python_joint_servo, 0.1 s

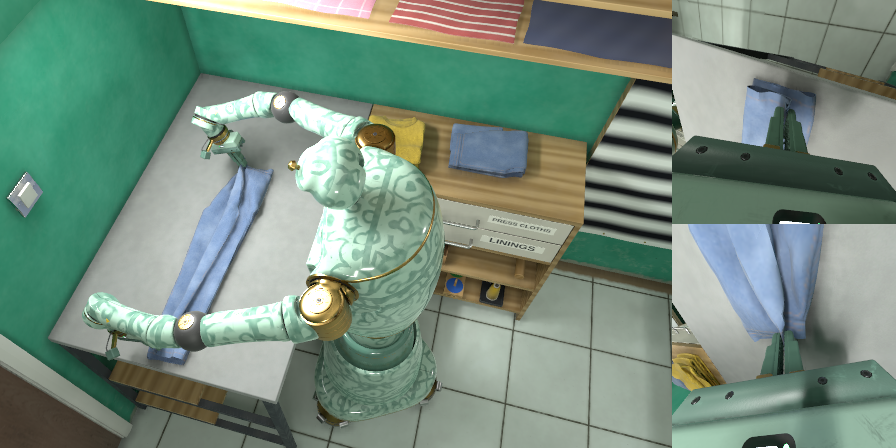R joints 95 26 -120 39 -98 112 -118, 550 -340 52, -42 1 -91, 91 0 -42, 5. L joints 85 23 -93 31 138 -124 -39, 557 321 42, -43 -1 -90, 90 -1 -43, 4. Torso joints 299. Base. Camera -102 700 1501, 16 -51 -84, -96 -27 -2
right.servo_j([1.653, 0.461, -2.099, 0.682, -1.716, 1.950, -2.066])
right.gripper.move(0.005)
left.servo_j([1.487, 0.397, -1.625, 0.541, 2.409, -2.165, -0.675])
left.gripper.move(0.004)
torso.move(0.299)
base.move(0.000, 0.000, 0.000)

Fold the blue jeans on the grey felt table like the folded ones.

right.servo_j([1.605, 0.383, -2.124, 0.519, -1.711, 2.008, -2.172])
right.gripper.move(0.000)
left.servo_j([1.462, 0.275, -1.583, 0.296, 2.358, -2.187, -0.784])
left.gripper.move(0.000)
torso.move(0.300)
